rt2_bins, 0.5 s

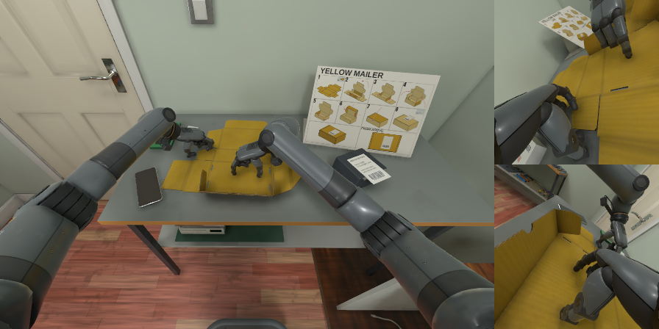R 592 1 18, 1 1 -100, 23 97 1, 48, tips 17 2 123, 28 91 126, 6 44 74, -13 40 65. L 713 188 3, 8 -11 -99, -51 85 -14, 24, tips 18 -18 108, 26 -74 109, 6 -44 75, -13 -40 67. Base. Head 0 47. Camera 124 1 555, 69 0 -73, 0 -100 0

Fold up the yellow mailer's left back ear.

0 129 139 127 127 128 141 116 128 128 128 128 128 128 128 128 128 128 128 128 128 128 128 128 128 128 190 127 128 127 128 128 128 128 128 128 128 128 128 128 128 128 128 128
